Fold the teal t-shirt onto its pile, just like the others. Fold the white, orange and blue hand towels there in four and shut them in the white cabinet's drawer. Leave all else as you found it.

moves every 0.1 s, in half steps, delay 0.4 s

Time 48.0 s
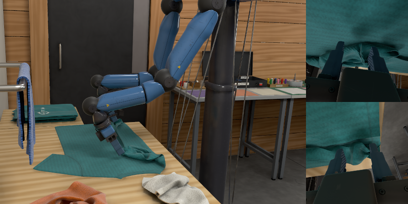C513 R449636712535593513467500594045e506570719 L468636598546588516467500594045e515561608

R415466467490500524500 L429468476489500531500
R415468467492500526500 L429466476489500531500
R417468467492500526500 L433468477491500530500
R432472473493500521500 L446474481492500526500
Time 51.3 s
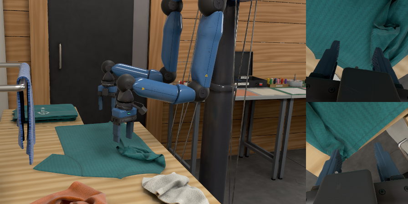C513 R441623714498600497401498511060e523572722 L475620590497600501570502571060e552572618

R530504518503468500500 L540502502499532499500
R524504512503474500500 L531502502499524499500
R517502508501484499500 L520500503499516499500
R506500503500494500500
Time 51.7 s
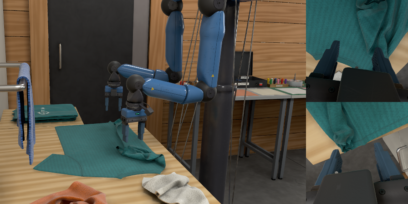C513 R449624718499600498402499483060e530571722 L485621591499600501587501549060e560572621

R500500500 L500500500
hold
hold
R501506496500500500496 L495510511501496499486
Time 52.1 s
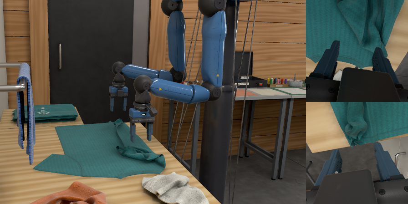C513 R454625720500600500406500467060e534571722 L491621591499600500594501534060e564571623

R504514490 L488520527501494499500
R504520484 L481526537500490500500
R503524483 L477530541500488500500
R503528483 L475534543500488500500
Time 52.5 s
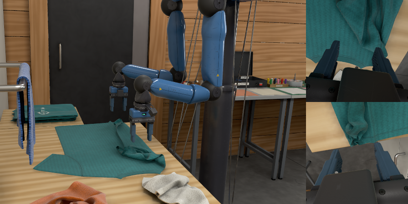C513 R454625720500600500406499466060e534571722 L491621591500600500594500534060e564571623

R503528483 L477536541501488501500
R503532486501500499500 L482542533501492501500
R504538490 L488548524
R501538493 L495546514500498500500
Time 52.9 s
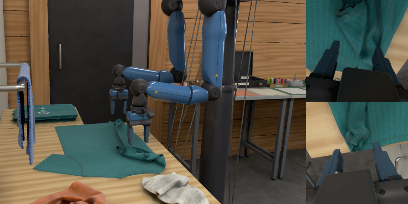C513 R455630717500600500406500466056e535571723 L487628600501600500591499541060e563572621

R500532497 L499538507
R500516500 L499520501
R500504500
hold
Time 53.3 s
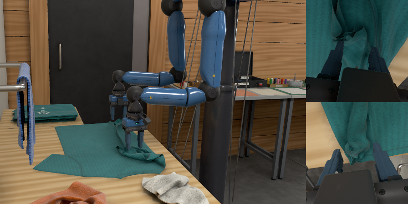C513 R455637714500600501406501466056e534571723 L483636606501600500589499546046e561572621

hold
hold
R500500500500500500472 L500500500500500500490
L500500500500500500490
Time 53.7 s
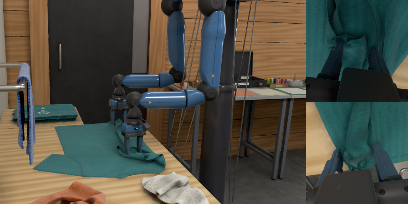C513 R455641714500600500406500466056e534571723 L483641607500600500589500546046e560572621

L501500501500500500490
hold
L500500500500500500490
L500500500500500500490
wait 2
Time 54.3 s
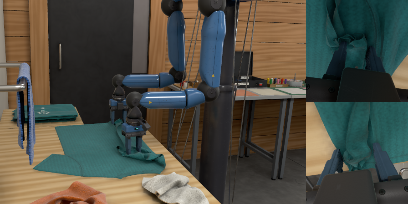C513 R455641714500600500406500466056e534571723 L483641607500600500589500546036e561572621

hold
hold
R500500500500500500490 L500500500500500500490
R500500500500500500490 L500500500500500500490
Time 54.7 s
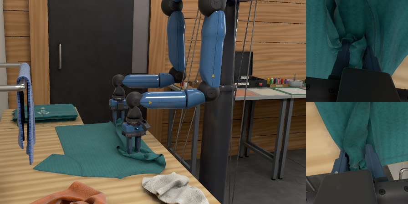C513 R455641714500600500406500466028e534571723 L483641607500600500589500546026e561572621

R500500500500500500491 L500500500500500500492
R500500500500500500491 L500500500500500500492
R500500500500500500495 L500500500500500500492
L500500500500500500493
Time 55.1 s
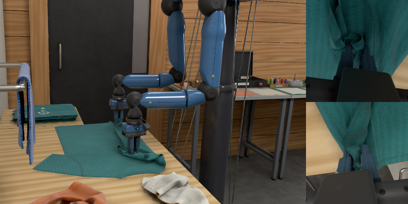C513 R455641714500600500406500466018e534571723 L483641607500600500589500546016e561572621

hold
hold
hold
L500500500500500500495
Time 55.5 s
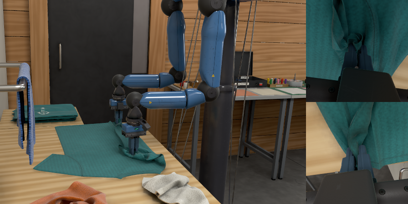C513 R455641714500600501406501466009e534571723 L483641607500600500589500546007e561572621

hold
hold
hold
hold
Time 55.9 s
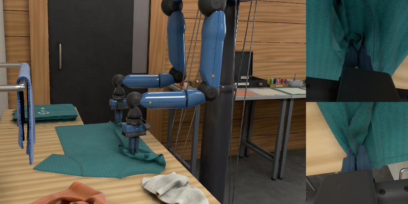C513 R455641714500600501406501466006e534571723 L483641607500600500589500546004e561572621

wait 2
R500492503 L497488494500494500500
R499484507499500501500 L493476490500490500500
R496480510 L488468483500486500500
R496478510 L486468480500482500500
R493482510 L483476478501476496500
R492488511 L478486473501472493500
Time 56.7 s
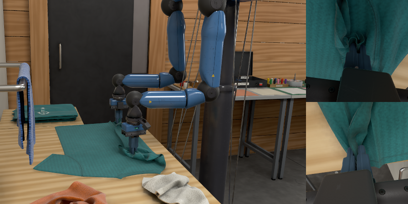C513 R455639715500600500406500466006e534571723 L482639606500600500587500550003e560572621

R490490513500502500500 L474496469501470490500
R489492511 L474500469501470490500
R492494509500500500500 L477500475501474493500
R493496507 L481500479501480493500
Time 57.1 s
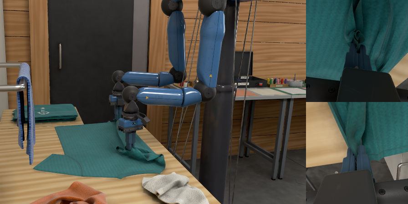C513 R454636717500600500406500466006e534571722 L479634601502600501578498562003e557572620

L491500489
L497500497499496499500
R501498501
hold
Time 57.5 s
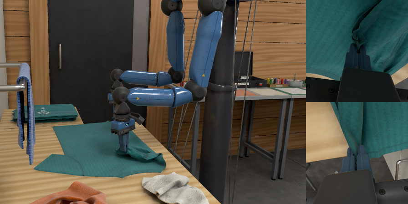C513 R452634719500600499406500467006e532571722 L473634595509600504562491578003e544571616

hold
hold
hold
hold
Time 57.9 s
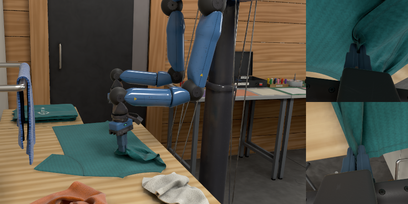C513 R452634719500600500406500467006e532571722 L473634594510599503561492579003e543571616

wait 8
R499504499503500494500 L496504499507494498500
R496510499505500486500 L490510496515490496500
R491512497507500482500 L487514493521486493500
R490514496508500480500 L484514493522482491500
R491514494508498477500 L484514493524482490500
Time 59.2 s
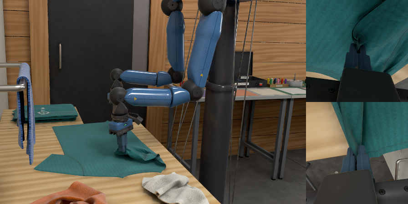C513 R452634719502600500406502467006e530571722 L472634594510599506559490580003e542570615

R491514494508498477500 L484514493525484488500
R491512497508500477500 L483514495527486487500
R493512496508500477500 L484514496527488487500
R491510494507500482500 L487510496522490488500
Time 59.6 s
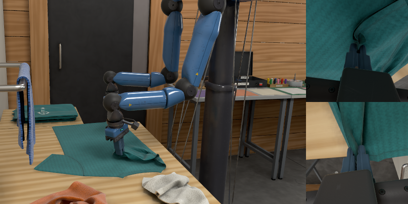C513 R450637718515599505407516467006e522572722 L470637593514597522550474583003e536569612

R493508496505500486539 L490508496517492491536
R497504500503500491500 L494504497508496494500
R500500500
hold
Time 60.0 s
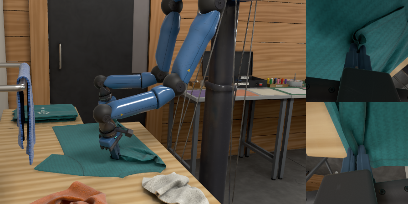C513 R448640717533594512412535468006e507571720 L466641592520587544537451579003e520562601

L501502501499500501500
hold
hold
hold
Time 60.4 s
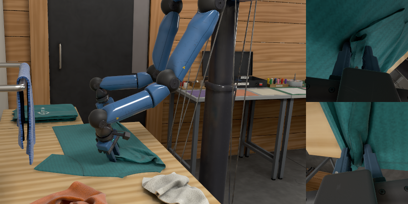C513 R448641717536592513413539469040e504570719 L465640592522585548534447578037e517559598

hold
hold
L501508499
R494496497499500501500 L499506496496502501500
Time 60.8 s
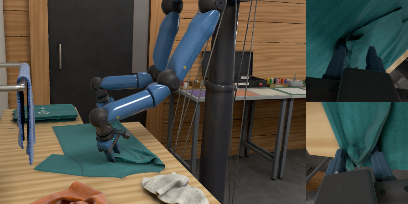C513 R448641717536592513413539469045e504570719 L465640592521585548534447578037e517559598

R490488496497500506500 L491500492492504506500
R482480493497502511500 L484488488485508510500
R476472490495502517500 L477478483478512515500
R466468486493500518500 L470472482476516516500
